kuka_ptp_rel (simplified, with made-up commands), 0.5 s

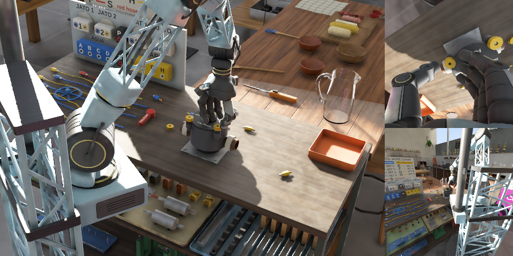R joints 23 27 46 123 -30 42 -49, 565 139 992, 0 0 -100, -3 100 0, 39, tips 0 -32 176, 30 30 178, 0 30 178, -30 30 178. Torso joints 519. Base. Camera -321 -1158 2010, 43 71 -56, 87 -50 4

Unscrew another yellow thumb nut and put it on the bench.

PTP_REL {A1 -11.28, A2 -3.94, A3 -13.57, A4 0.54, A5 9.12, A6 -3.11, A7 44.30}
GRIP(39.7)
